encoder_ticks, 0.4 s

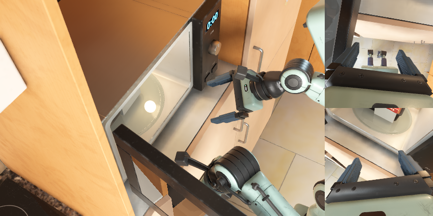R joints 32 -35 37 98 20 51 131, 310 -118 59, 76 25 -59, 52 -78 34, 94. L joints 26 -25 50 89 -6 83 -164, 237 99 11, 37 -9 -92, -7 -100 7, 94. Torso joints 239. Camera 60 439 828, 37 -49 -79, -85 -52 -8
2415,1646,2465,3164,2278,2629,3533,94,2338,1765,2615,3060,1983,2994,182,94,239

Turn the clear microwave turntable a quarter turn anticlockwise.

done
